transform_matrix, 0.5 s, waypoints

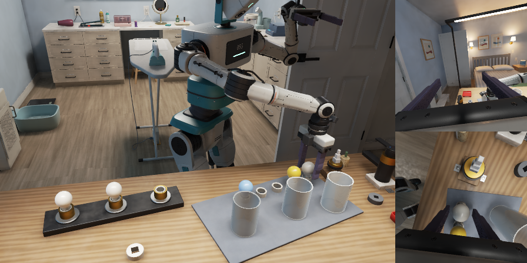R 564 -144 57, 0 0 -100, 87 -48 0, 70. L 424 203 535, 84 -53 -7, -53 -85 3, 128. Base. Camera 800 -1173 735, -52 71 -48, 80 60 2
right matrix: 0.484 0.875 0.000 0.564 0.875 -0.484 -0.001 -0.144 0.000 0.001 -1.000 0.057; gripper: 0.070
left matrix: 0.074 -0.534 0.842 0.424 -0.013 -0.845 -0.534 0.203 0.997 0.028 -0.070 0.535; gripper: 0.128
base: 0.000 0.000 0.000

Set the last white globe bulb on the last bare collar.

right matrix: 0.484 0.875 0.002 0.564 0.875 -0.484 0.000 -0.144 0.001 0.001 -1.000 0.057; gripper: 0.044
left matrix: 0.074 -0.534 0.842 0.424 -0.013 -0.845 -0.535 0.203 0.997 0.028 -0.070 0.536
